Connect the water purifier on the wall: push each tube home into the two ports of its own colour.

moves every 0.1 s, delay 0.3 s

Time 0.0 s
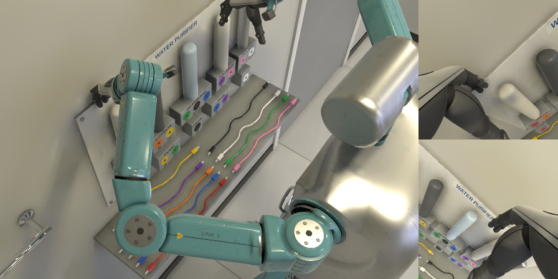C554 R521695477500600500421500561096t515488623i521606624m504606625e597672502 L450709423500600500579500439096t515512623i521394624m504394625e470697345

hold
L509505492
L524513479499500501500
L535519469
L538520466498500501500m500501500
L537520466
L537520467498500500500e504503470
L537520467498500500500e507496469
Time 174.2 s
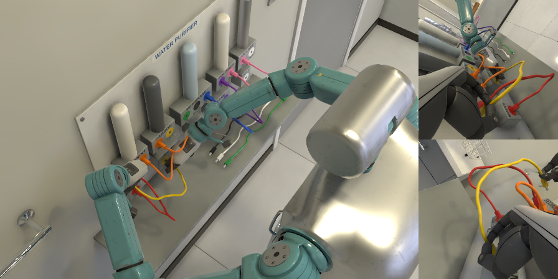C554 R472809449459591506441479422000t518540606i519556607m506545563e568742481 L449771410477596514445499416000t518462607i519447609m506455562e471749326

R489497515500504500500
R488497517500504500500
hold
hold
hold
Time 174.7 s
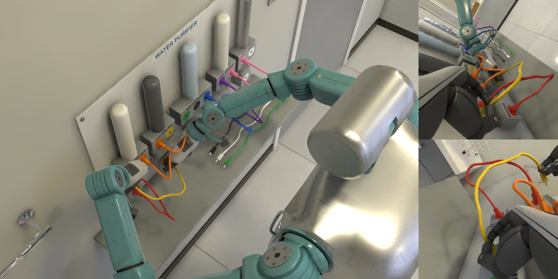C554 R471809450461592506438479424000t518540605i519556607m506545563e567742480 L450771410477596514445499416000t518462607i519447609m506455562e471749326

R495497511
R498497507
R501498502
R504498499
R504499498
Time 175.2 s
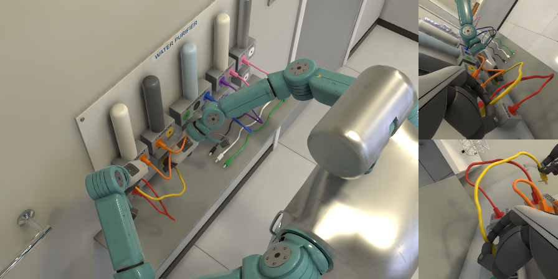C554 R471809450461592507438479425000t518541605i519556607m506545563e567742480 L450771410477596514445499416000t518462607i519447609m506455562e471749326

hold
hold
hold
R502500499t501508495i502492495m500500502
R501500499t500498498i500500498m500499507
R502499499t499492500i499506500m500498508
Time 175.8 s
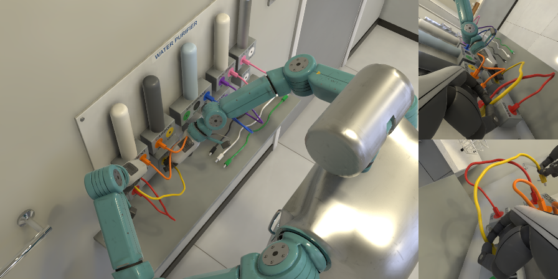C554 R471809450461592508436479426000t518541606i519556607m506545563e567740482 L449771411477596513445499416000t518462607i519447609m506455562e471749326

R505494497t499490500i498507500m500499508
R509488496t500491501i499506501
R510480496t500496501i500503501m500501503e500469512
R511474495500500499500i500500501e500460512
R511464496499501498500t500501500i500499500e501453511
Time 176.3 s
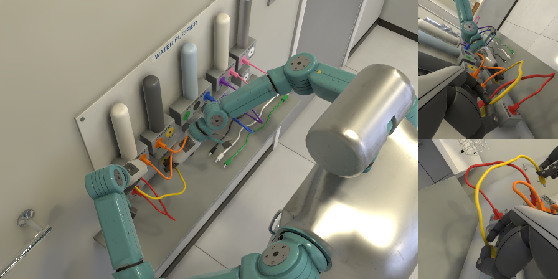C554 R473807449461592508437479426004t517533606i518562607m506543572e568739482 L449771411477596513445499416000t518462607i519447609m506455562e471749326

R511454495m500500501
R512450496498501498500e511463511
R512451497 L502500502
R514456504498501498500 L512500514501501500500
R517463513 L524501528501502501500
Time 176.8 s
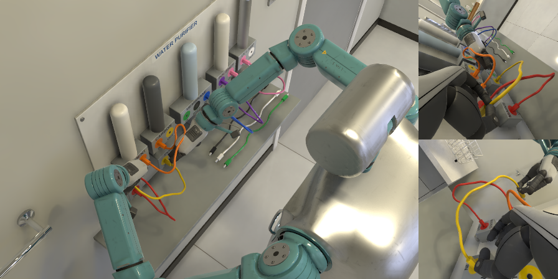C554 R479790447462592507436479426007t518531606i518563608m506543574e568718488 L449771411477596514445499416000t518462607i519447609m506455562e471749326

R522477526498500499500 L533502536501502501500
R526486537498500499500 L535501539502502502500
R529488544m499500500 L536500539502502502500
R534487547498500503500e547512515 L538500539502502502500
R532497544498500501500 L537502539502502502500
